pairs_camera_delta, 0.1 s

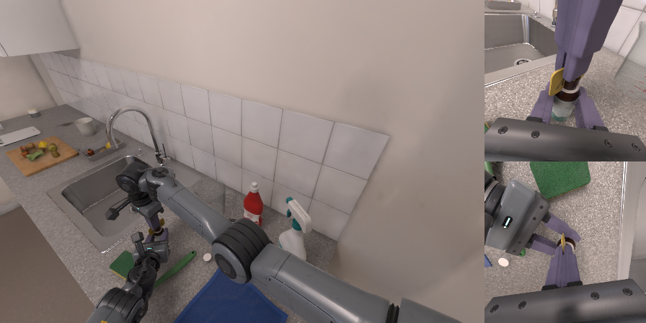R -295 210 683, 0 80 60, -83 -33 44, 1. L -293 256 723, -15 -28 95, 99 -9 13, 35. Base. Camera 693, 0 -80 -60

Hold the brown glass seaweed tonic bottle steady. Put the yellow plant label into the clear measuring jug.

R: position x=-1 y=-13 z=-10 rotation rx=-0.1 ry=-0.2 rz=-0.3 grip=-1 | L: position x=-1 y=+14 z=+8 rotation rx=-2.2 ry=+0.4 rz=-0.3 grip=-35 | base forward=+0 left=+0 turn_left=+0.0
